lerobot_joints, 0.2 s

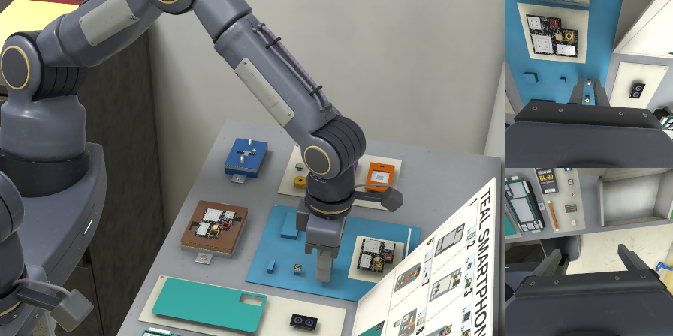R joints -6 -1 -25 101 -20 74 -15, 348 -394 229, 0 0 -100, 0 -100 0, 110. L joints -21 58 -10 72 -13 56 25, 570 64 23, 0 0 -100, 3 -100 0, 19. Torso joints 522. Base. Camera 711 -809 879, -22 76 -60, 96 28 0
{"right_j1.pos": -5.6, "right_j2.pos": -0.9, "right_j3.pos": -24.6, "right_j4.pos": 100.6, "right_j5.pos": -20.0, "right_j6.pos": 74.4, "right_j7.pos": -14.6, "right_grip.pos": 100, "left_j1.pos": -20.8, "left_j2.pos": 58.3, "left_j3.pos": -9.9, "left_j4.pos": 72.0, "left_j5.pos": -13.2, "left_j6.pos": 55.9, "left_j7.pos": 25.0, "left_grip.pos": 17, "t1.pos": 522.1, "forward.pos": 0.0, "left.pos": 0.0, "turn_left.pos": 0.0}

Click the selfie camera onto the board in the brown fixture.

{"right_j1.pos": -5.6, "right_j2.pos": -0.9, "right_j3.pos": -24.6, "right_j4.pos": 100.6, "right_j5.pos": -20.0, "right_j6.pos": 74.4, "right_j7.pos": -14.6, "right_grip.pos": 100, "left_j1.pos": -20.7, "left_j2.pos": 58.4, "left_j3.pos": -9.9, "left_j4.pos": 71.8, "left_j5.pos": -13.2, "left_j6.pos": 56.1, "left_j7.pos": 24.9, "left_grip.pos": 3, "t1.pos": 522.1, "forward.pos": -0.1, "left.pos": 0.0, "turn_left.pos": 0.0}
